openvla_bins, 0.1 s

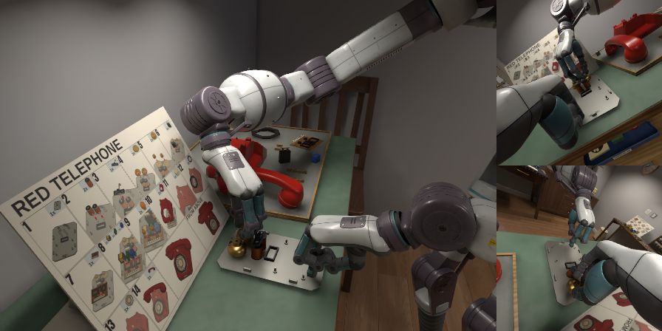R -9 125 763, 2 91 41, 49 35 -80, 18, tips 21 38 153, 34 77 154, 9 77 154. L 126 200 679, -26 82 51, 91 39 -15, 0, tips 30 -54 100, 25 -63 154, 8 -54 93. Base. Camera 503, 1 -90 -44

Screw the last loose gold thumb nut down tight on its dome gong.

128 128 129 128 130 129 21 128 128 128 128 128 128 128 128 128 128 128 128 128 128 128 0 128 128 128 128 128 128 128 128 128 128 128 128
